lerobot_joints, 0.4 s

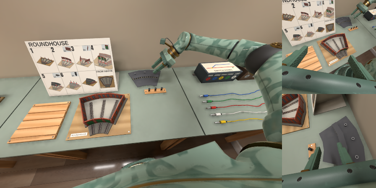R joints 95 49 -97 75 -70 70 -87, 586 -221 111, 11 66 -74, 98 -17 -1, 44. L joints 69 123 -44 132 -53 62 -54, 337 347 324, 54 -54 -64, -71 -70 -1, 110. Torso joints 326. Base. Camera 143 -19 475, 59 -16 -79, -25 -97 0
{"right_j1.pos": 94.7, "right_j2.pos": 48.7, "right_j3.pos": -96.9, "right_j4.pos": 74.6, "right_j5.pos": -69.5, "right_j6.pos": 70.4, "right_j7.pos": -87.2, "right_grip.pos": 40, "left_j1.pos": 69.2, "left_j2.pos": 122.8, "left_j3.pos": -43.8, "left_j4.pos": 131.6, "left_j5.pos": -53.2, "left_j6.pos": 61.7, "left_j7.pos": -54.3, "left_grip.pos": 100, "t1.pos": 326.0, "forward.pos": 0.0, "left.pos": 0.0, "turn_left.pos": 0.0}

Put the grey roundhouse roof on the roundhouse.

{"right_j1.pos": 91.1, "right_j2.pos": 35.7, "right_j3.pos": -95.5, "right_j4.pos": 52.8, "right_j5.pos": -67.5, "right_j6.pos": 76.1, "right_j7.pos": -98.9, "right_grip.pos": 40, "left_j1.pos": 69.3, "left_j2.pos": 122.8, "left_j3.pos": -43.8, "left_j4.pos": 131.6, "left_j5.pos": -53.2, "left_j6.pos": 61.7, "left_j7.pos": -54.4, "left_grip.pos": 100, "t1.pos": 326.0, "forward.pos": 0.0, "left.pos": 0.0, "turn_left.pos": 0.0}
